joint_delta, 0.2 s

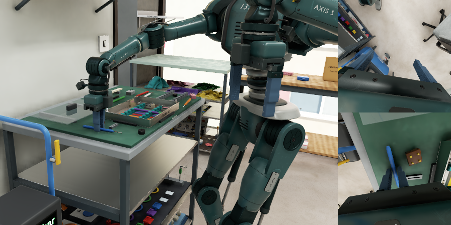R joints 77 1 -102 39 -89 73 78, 589 -49 865, 1 0 -100, -62 -78 -1, 18. L joints 18 86 -3 105 90 -105 16, 360 478 1089, 0 0 -100, 0 100 0, 110. Torso joints 458. Base. Camera 725 993 1251, -34 -89 -30, -94 34 4

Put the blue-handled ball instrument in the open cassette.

R500500500500500500500482 L501500500500500500500500 B500500500
